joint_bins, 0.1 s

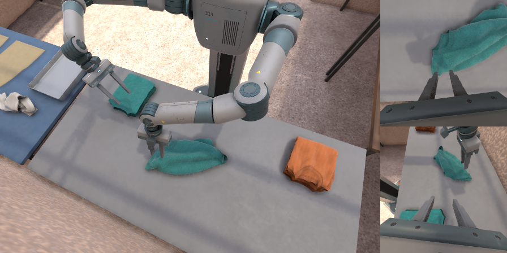R joints 110 74 -110 112 120 -63 -46, 536 -328 219, 11 55 -83, 97 -24 -3, 60. L joints 97 1 -107 77 83 -72 -95, 700 -89 118, 29 1 -96, -11 99 -2, 37. Torso joints 693. Base. Camera 855 193 979, -35 -21 -91, -39 92 -6

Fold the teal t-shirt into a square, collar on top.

127 129 129 126 132 127 121 119 126 123 126 122 125 129 117 73 128 128 128 128
